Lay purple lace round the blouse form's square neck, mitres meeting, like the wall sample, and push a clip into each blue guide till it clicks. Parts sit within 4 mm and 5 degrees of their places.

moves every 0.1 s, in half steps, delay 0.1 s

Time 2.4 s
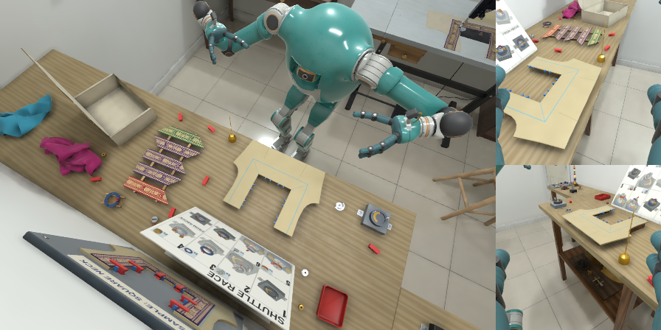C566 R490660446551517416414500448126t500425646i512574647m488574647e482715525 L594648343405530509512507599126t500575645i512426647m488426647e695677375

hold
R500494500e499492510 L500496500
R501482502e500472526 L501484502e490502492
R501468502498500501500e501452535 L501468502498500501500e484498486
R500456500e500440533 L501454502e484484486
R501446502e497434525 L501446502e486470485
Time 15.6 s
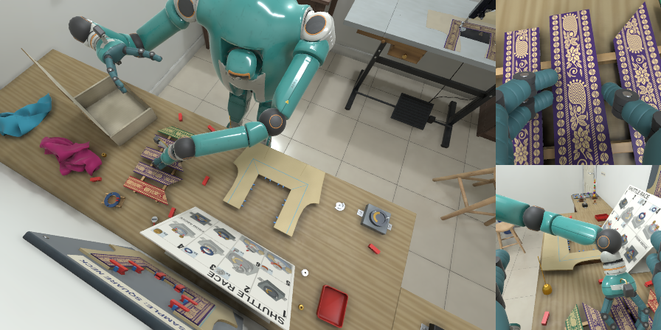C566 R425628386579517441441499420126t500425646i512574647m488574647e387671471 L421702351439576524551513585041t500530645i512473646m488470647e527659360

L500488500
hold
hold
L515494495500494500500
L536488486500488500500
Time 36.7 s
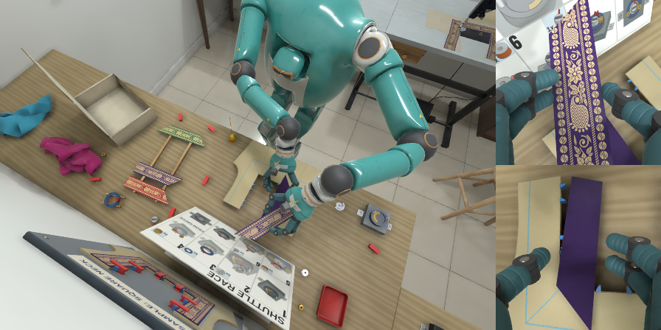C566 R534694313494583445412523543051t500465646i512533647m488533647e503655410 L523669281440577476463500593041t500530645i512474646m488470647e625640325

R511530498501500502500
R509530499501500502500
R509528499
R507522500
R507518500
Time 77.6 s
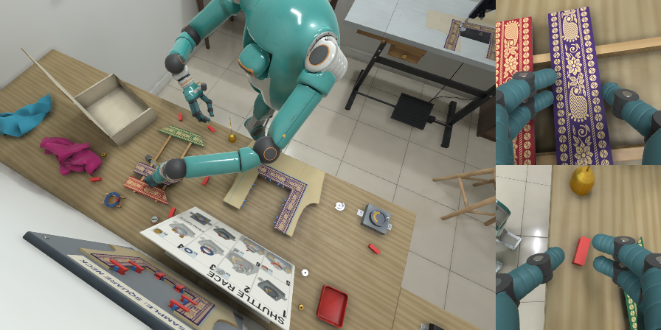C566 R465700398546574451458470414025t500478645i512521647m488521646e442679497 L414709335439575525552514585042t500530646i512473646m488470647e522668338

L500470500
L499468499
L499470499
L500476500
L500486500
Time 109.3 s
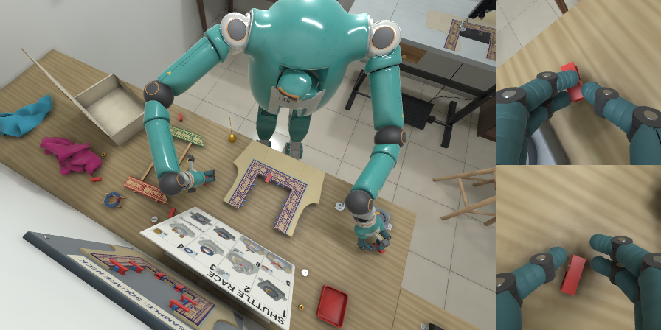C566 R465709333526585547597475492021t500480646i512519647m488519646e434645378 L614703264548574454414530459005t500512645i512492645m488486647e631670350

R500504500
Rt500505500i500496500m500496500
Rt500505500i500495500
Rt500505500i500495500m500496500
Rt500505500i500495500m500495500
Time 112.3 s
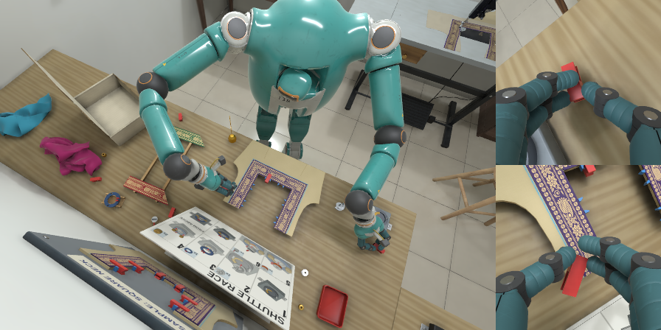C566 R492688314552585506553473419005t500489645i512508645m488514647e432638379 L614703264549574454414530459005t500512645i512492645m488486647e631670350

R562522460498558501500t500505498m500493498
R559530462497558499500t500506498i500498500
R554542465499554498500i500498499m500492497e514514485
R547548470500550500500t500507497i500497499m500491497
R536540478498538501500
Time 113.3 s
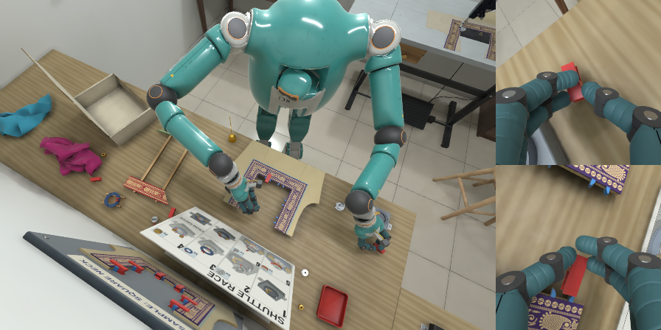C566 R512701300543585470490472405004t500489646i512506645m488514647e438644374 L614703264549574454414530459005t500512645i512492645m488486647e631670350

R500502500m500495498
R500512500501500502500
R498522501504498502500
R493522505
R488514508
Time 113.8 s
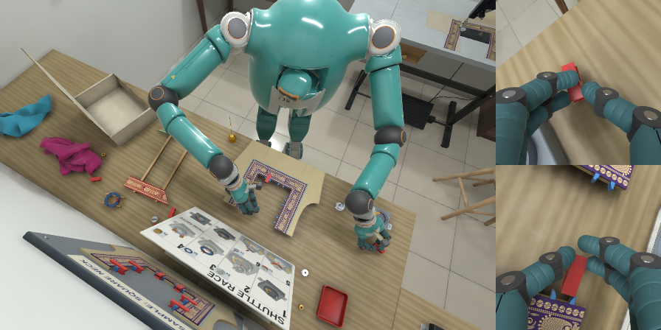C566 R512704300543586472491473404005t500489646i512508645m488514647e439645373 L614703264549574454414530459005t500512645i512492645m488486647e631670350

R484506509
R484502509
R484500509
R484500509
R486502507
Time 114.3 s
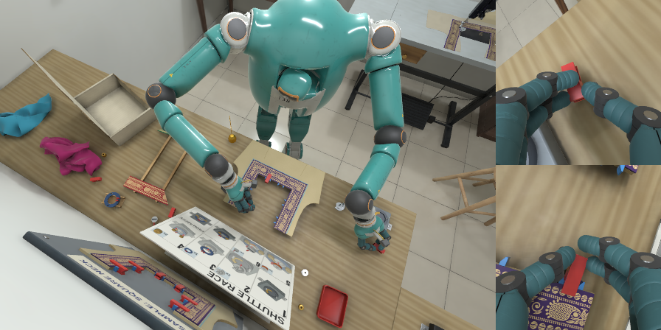C566 R508705303543586472491473404005t500489646i512508645m488514647e436646376 L614703264548574454414530459005t500512645i512492645m488486647e631670350

R489502505m500497499
Rt500501500m500499500
R498500501t500499500i500501500m500501500
Rt500498500i500503500m500502500
Rt500496500i500504500m500503500
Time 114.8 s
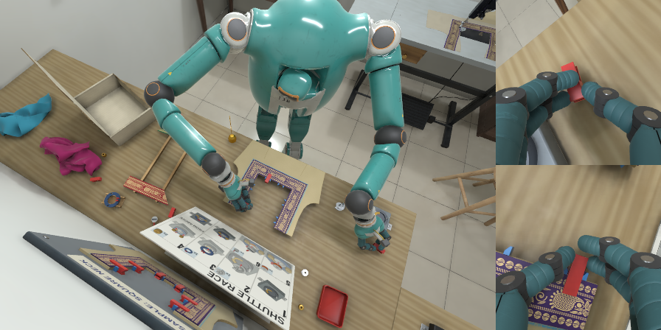C566 R506706304543586472491473404006t500488646i512508645m488515647e435645378 L614703264548574454414530459005t500512645i512492645m488486647e631670350

Rt500495500i500505500m500504500
Rt500492500i500507501m500505500
Rt500493499i500506501m500501500
Rt500497499i500505501
R500500500
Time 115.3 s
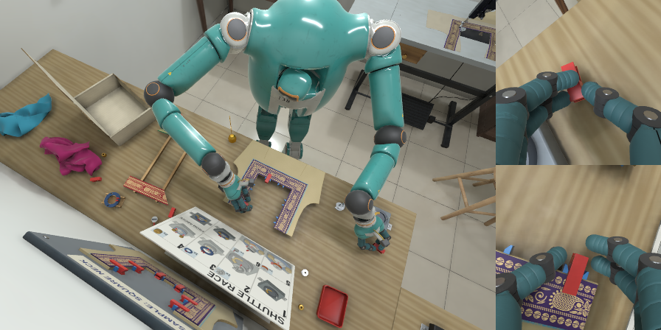C566 R506706304543586472491473404020t500480646i512516646m488519647e435645378 L614703264549574454414530459005t500512645i512492645m488486647e631670350

R502500499t500501500
R512500492
R521498485i500501500
R521498485502502503500
R516500489505506507500
R509502492508512512500
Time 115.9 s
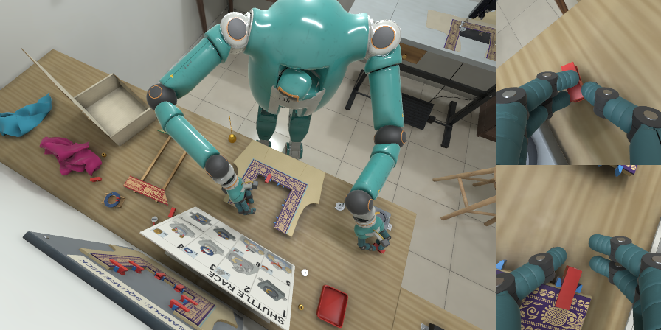C566 R509705301542586472491474404020t500480645i512518646m488518647e437646375 L614703264549574454414530459005t500512645i512492645m488486647e631670350

R503502493512516518500
R500502493515520521500
R502504492516522523500
R499504491518524522500
R499502491519524521500
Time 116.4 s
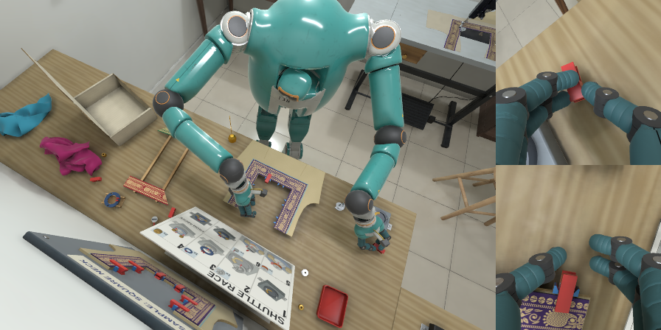C566 R510706299523595477479482404020t500480645i512518646m488518647e445643366 L614703264549574454414530459005t500512645i512492645m488486647e631670350

R499502491519524521500
R499504491521522520500t500503500i500498500m500498500
R499504491522522518500t500503499m500497499
R500504493520520515500t500502500m500498499
R500502493514516513500t500503499i500498499m500497499
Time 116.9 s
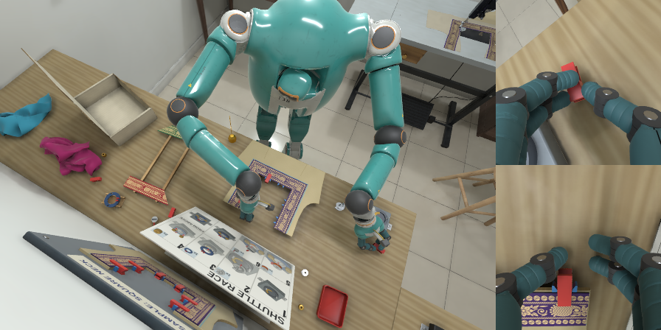C566 R509707297501600494460495408017t500482645i512517646m488517647e459641356 L614703264549574454414530459005t500512645i512492645m488486647e631670350

R498502497510510508500t500499500i500501500m500501500
R499500498505504504500t500502500i500498500m500498500
Rt500499501i500500501m500501501
hold
Rm500501500
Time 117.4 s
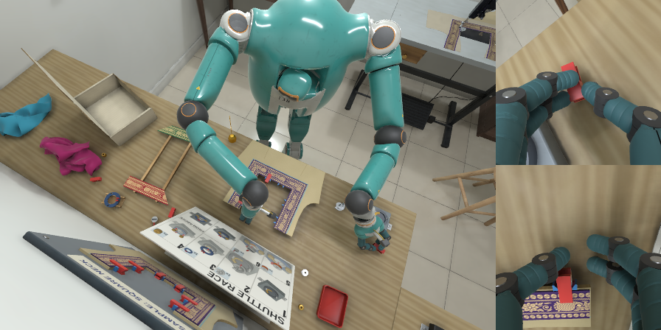C566 R508708296495600502453499412015t500483645i512516647m488516647e465640353 L614703264548574454414530459005t500512645i512492645m488486647e631670350

hold
R493500505e491492501
R486498507
R483498507
R486500507
R489502505
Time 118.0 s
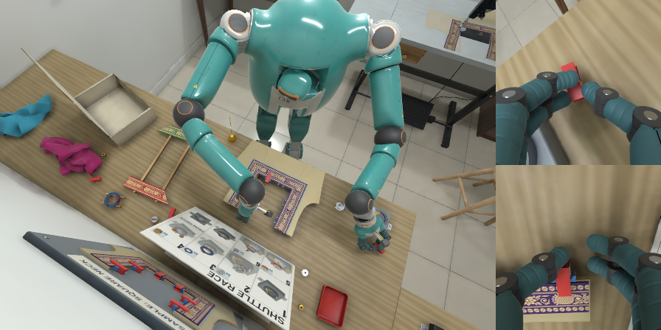C566 R506707298495600502453499412016t500483646i512516647m488516646e463639354 L614703264549574454414530459005t500512645i512492645m488486647e631670350

R486502505
R483504507
R478504508
hold
hold
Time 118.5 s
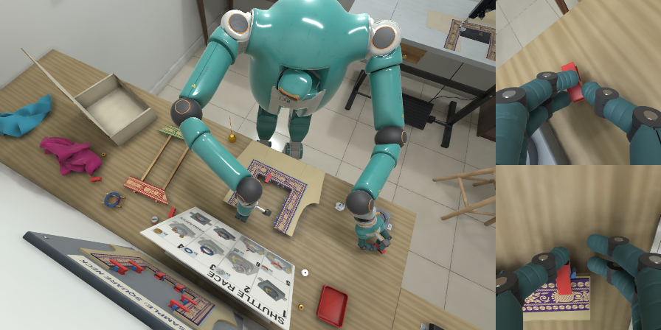C566 R505707298496600501453499412016t500483646i512516647m488516646e460639355 L615703264548575454414530459005t500512645i512492645m488486647e631670350

hold
R494504502
R503500498
R508488497
R506472498
R501452504497502499500t500500499
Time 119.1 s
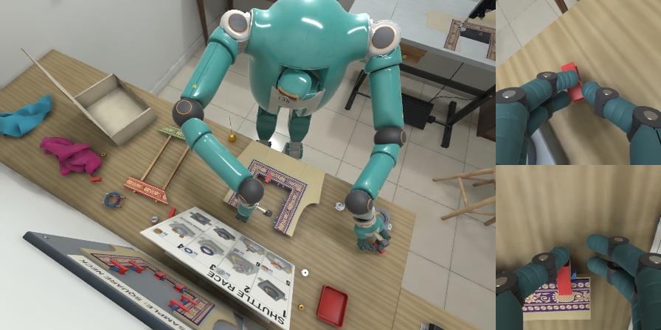C566 R506707298495600502453499412016t500483646i512516647m488516646e462639354 L614703264548574454414530459005t500512645i512492645m488486647e631670350

R489442515495508496500t500496500i500504500m500504500
R466448536489516491500t500495500i500505500m500505500
R443462551482526488500
R421474555476534487500e388478587
R405482549474538487500
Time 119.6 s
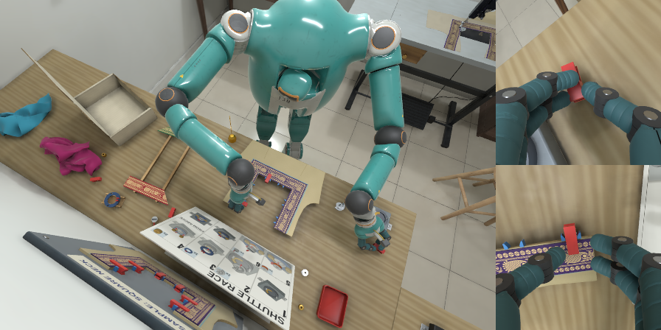C566 R499694304500600493442494419024t500479646i512520647m488520646e448633362 L614703264548575454414530459005t500512645i512492645m488486647e631670350

R397488537471538486500
R393496525469536490500
R390500513469536494500
R390506506469538494500
R390514496468540496500
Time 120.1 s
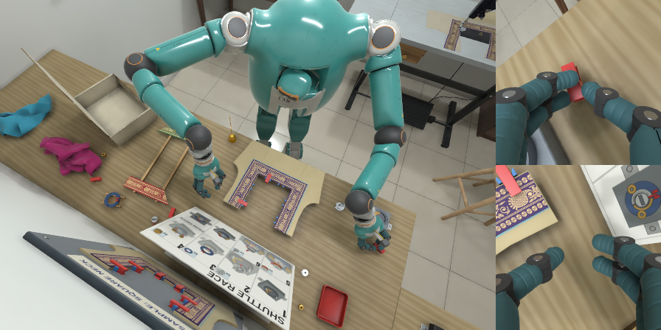C566 R471691312502594465417482447026t500478646i512521647m488521646e424627391 L614703264548574454414530459005t500512645i512492645m488486647e631670350

R395524485467540501500e480488555
R405534471468538503500
R418540462469534504500
R443534467477526506500
R465524473486518505500 L500500500
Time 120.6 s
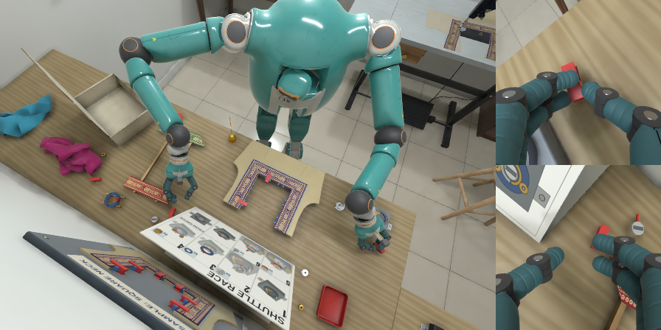C566 R444698306485579440405472486026t500478646i512521647m488521646e419628404 L614703264548575454414530459005t500512645i512492645m488486647e631670350

R484512484492510503500
hold
hold
hold
hold
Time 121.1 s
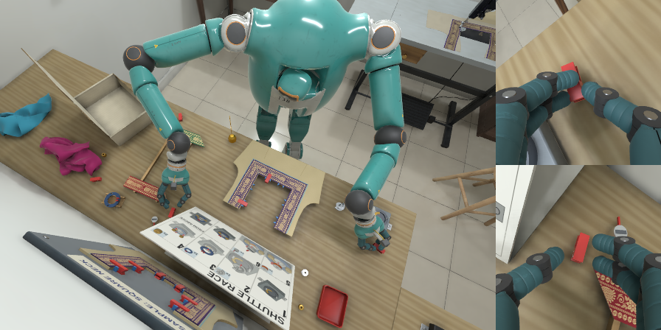C566 R439701303478574437405469497026t500478646i512521647m488521646e419632402 L614703264549574454414530459005t500512645i512492645m488486647e631670350

R494512495t500502500i500498500m500498500
R487524492t500504499i500497499
R483530490t500502500i500498500
R486528490t500503499i500497499m500498499
R493526493t500500501i500499500m500499500
R496524498
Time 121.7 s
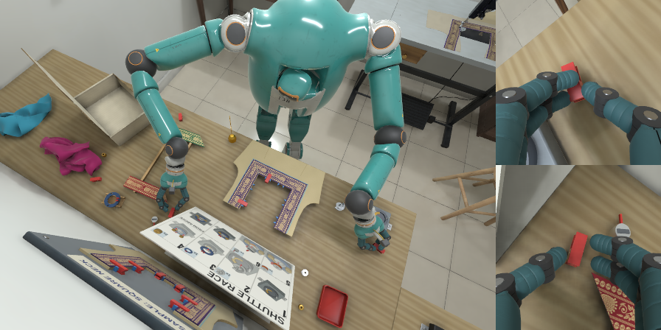C566 R436707301478574437405469496021t500481645i512518646m488519646e420636401 L614703264549574454414530459005t500512645i512492645m488486647e631670350

R500520500t500499500i500501500
R500518500
hold
hold
Rt500498501
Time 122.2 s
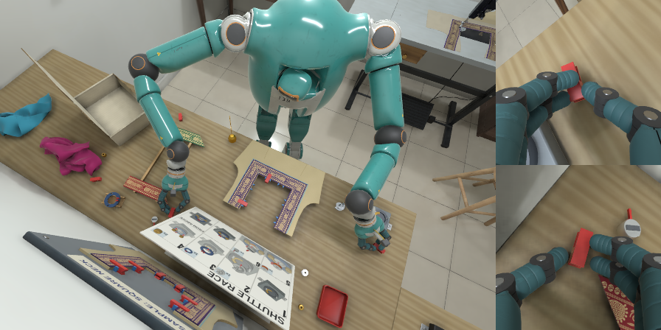C566 R436711300479574436405469496019t500482645i512519646m488518646e421639400 L615703264548574454414530459005t500512645i512492645m488486647e631670350

Rt500502501i500496500m500496500
hold
Rt500503501i500496500m500496500
R496506501t500504500i500496500m500496500
Ri500496500m500496500
Rt500504500i500496500m500496500
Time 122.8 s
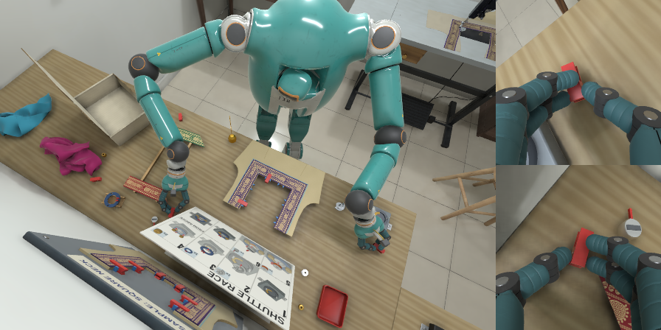C566 R436711300479574436405469496011t500486645i512515646m488514646e421639400 L614703264548575454414530459005t500512645i512492645m488486647e631670350

Rt500499500i500500499m500499500
Rt500502499i500499499m500497499
Rt500505497i500497498m500494497
Rt500507497i500496498
R500494500i500496499m500494498
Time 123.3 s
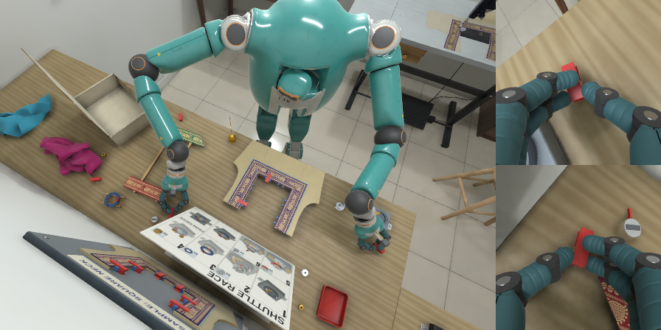C566 R436711300478574436405469496007t500488644i512511645m488513647e421639400 L614703264548574454414530459005t500512645i512492645m488486647e631670350

R500480500t500504499i500499500
R500468500t500501500i500502501m500496498
R500464500t500499501m500496499
R500472500
R500488500t500501500
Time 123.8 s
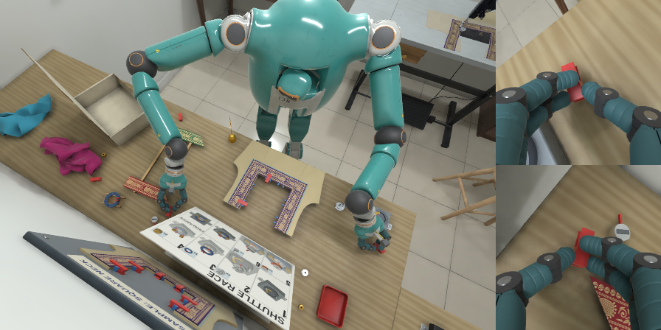C566 R436706300478574437405469496006t500488644i512510645m488513646e420636401 L614703264548574454414530459005t500512645i512492645m488486647e631670350

Rt500502499
hold
hold
R501486512500496500500
R503468525499488498500
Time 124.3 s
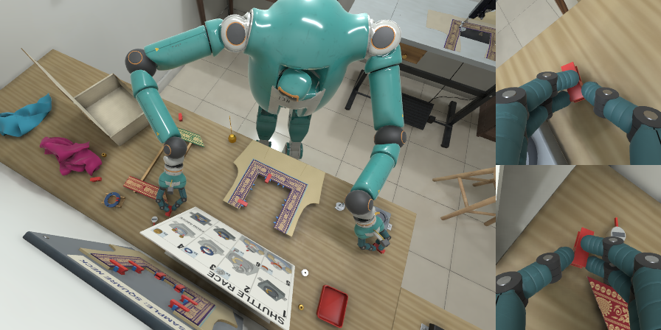C566 R436704300478574437405469496007t500487645i512510645m488513647e420635401 L614703264549574454414530459005t500512645i512492645m488486647e631670350

R511452536499478498500
R526446541502470499500
R554450536502464499500
R580460525500458500500e500458517
R597474513500458500500
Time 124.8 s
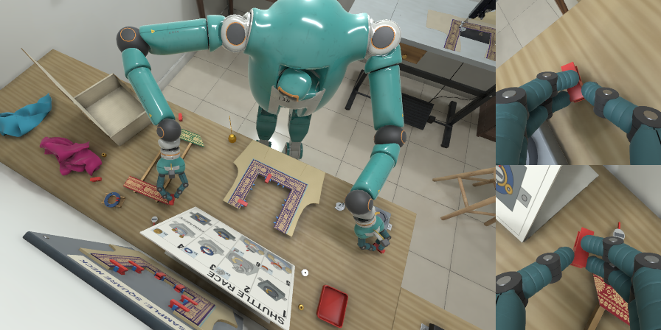C566 R442692309493574434408470476007t500487645i512510645m488513647e417622411 L614703264549574454414530459005t500512645i512492645m488486647e631670350

R604484503501460497500
R610496497501462497500
R609496493500464500500
R608498491502464499500
R608500491502464499500
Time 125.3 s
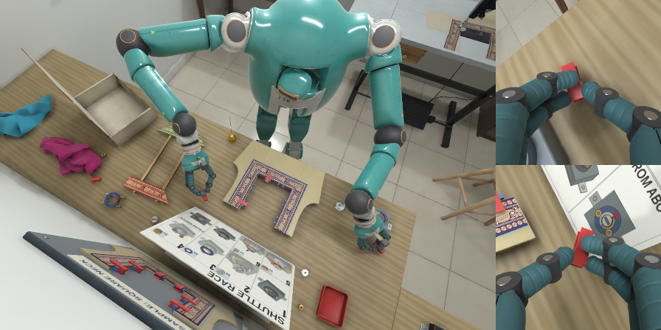C566 R471688310518574436423470444007t500487645i512510645m488513647e418623406 L614703264549574454414530459005t500512645i512492645m488486647e630670350

R608502491500466500500e521526439
R610502490499466498500
R609504485501464497500
R606506481502462499500
R598518473502460499500
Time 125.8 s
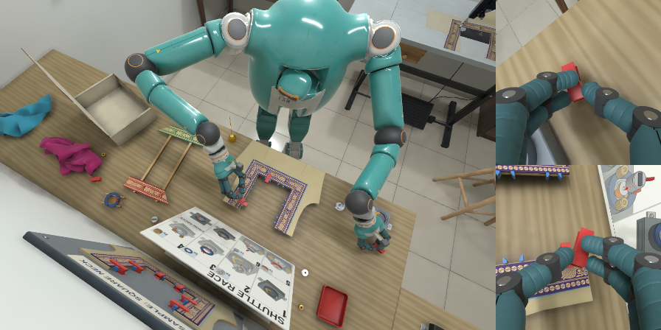C566 R502688308539574446446471421007t500487645i512510645m488513647e425631389 L614703264548574454414530459005t500512645i512492645m488486647e631670350

R588530466500458500500
R563540457500462500500
R535546452500468500500
R512542458499476498500
R500534468499484498500
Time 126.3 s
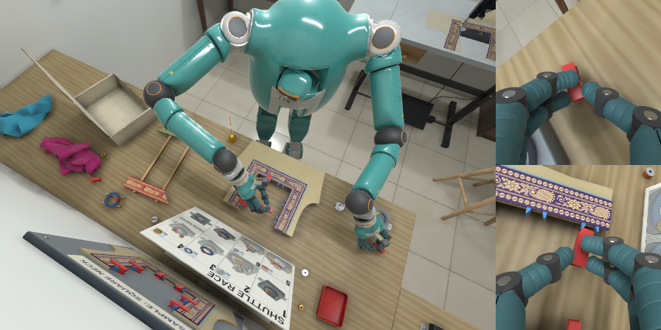C566 R522697298556575464477473407007t500487645i512510645m488513647e438641372 L614703264549574454414530459005t500512645i512492645m488486647e631670350

R496518483498492501500
R499506496
hold
hold
R498510501497502502500e498496501
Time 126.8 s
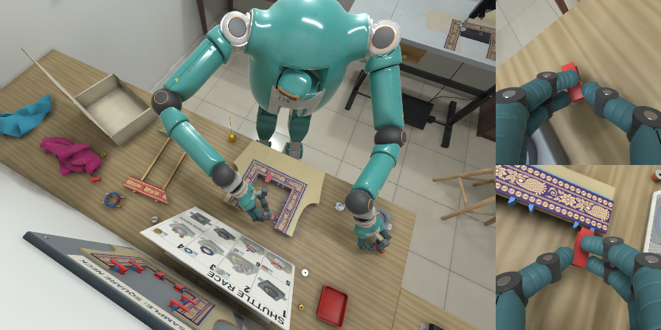C566 R523702294558575468484472405007t500487645i512510645m488513647e442645369 L614703264548574454414530459005t500512645i512492645m488486647e631670350

R502518503492504503500e498498501
R508516502494504502500
R513514498496502501500
R517508493
R518504490
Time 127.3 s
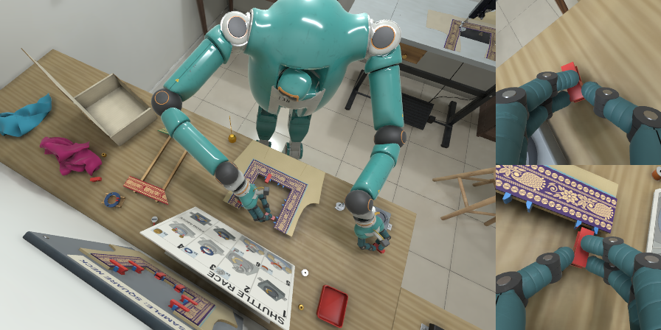C566 R524705294557574464482468407007t500487645i512510645m488513647e442645369 L614703264549574454414530459005t500512645i512492645m488486647e631670350

R518500490
R516500491
R514500493
R510500493t500501500
R505500497m500499500
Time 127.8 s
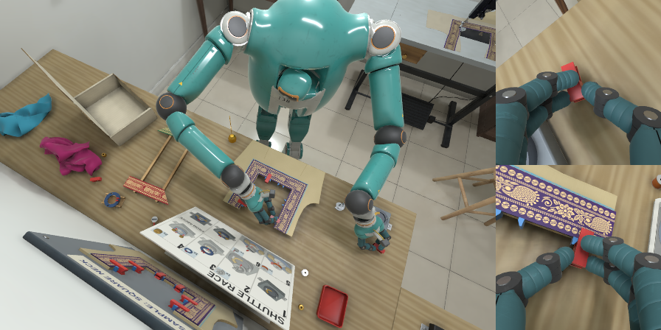C566 R529706291557574463482468407007t500487645i512510645m488513647e446646366 L614703264549574454414530459005t500512645i512492645m488486647e631670350

Rt500499500i500501500m500501500
R503500501t500498500i500503500m500503500
Rt500496500i500504500m500504500
Rt500496500i500505500m500505500
Rt500495500i500506501m500508500
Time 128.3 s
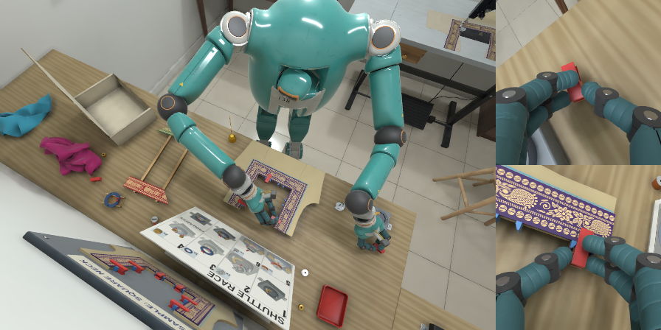C566 R529706291556574463482468407011t500485645i512512645m488514646e447647366 L614703264549574454414530459005t500512645i512492645m488486647e631670350

Rt500496500i500505501m500509501
Rt500497500i500504501m500509501
hold
R498502501m500500501
R486502507t500499500m500498500
